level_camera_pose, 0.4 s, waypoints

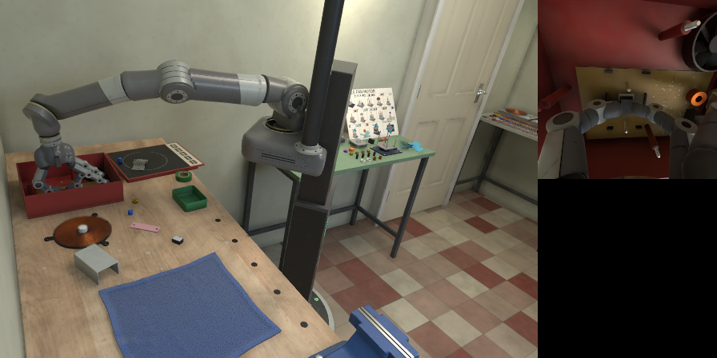R -592 712 1145, 8 100 5, 83 -10 55, 12, tips 0 -20 158, 30 126 156, 0 16 160, -30 126 156. Base. Camera 1615, 5 46 89, 99 -12 0
R352678536508600505583490555012t500500500i500500500m500500500r500500500 B500500500

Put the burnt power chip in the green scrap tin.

R352675536508600505583490556000t500505497m500492496r500503497
